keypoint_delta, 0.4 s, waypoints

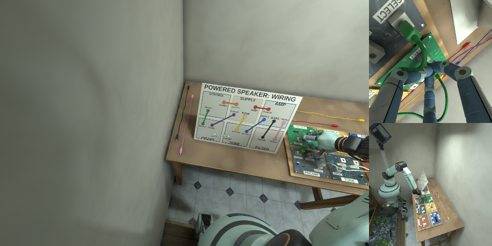R 587 680 347, -17 80 58, -20 -61 77, 3, tips 0 -4 143, 12 4 146, -12 4 146. Base. Camera 754, 0 84 54, 100 0 0

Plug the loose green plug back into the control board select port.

R500510501499497504501503497t500507495i481492488m519492489 B500500500
